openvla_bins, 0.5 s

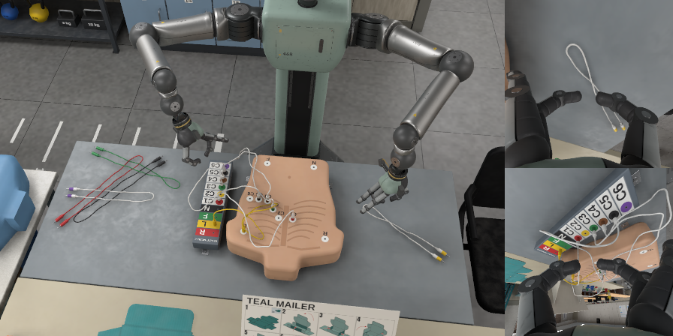R -170 -30 1757, 39 76 52, 66 -62 42, 22, tips 0 -21 129, 23 102 129, 0 19 131, -23 102 129. L 465 116 1744, -1 65 76, 96 -20 19, 19, tips 0 19 129, 23 -96 135, 0 -18 130, -23 -103 129. Base. Camera 1571, -2 -59 -81

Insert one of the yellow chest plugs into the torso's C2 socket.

128 128 128 128 128 128 46 128 128 128 128 128 128 128 128 128 128 128 128 122 142 150 128 106 97 37 128 128 128 128 128 128 128 128 128 128 128 128 128 128 128
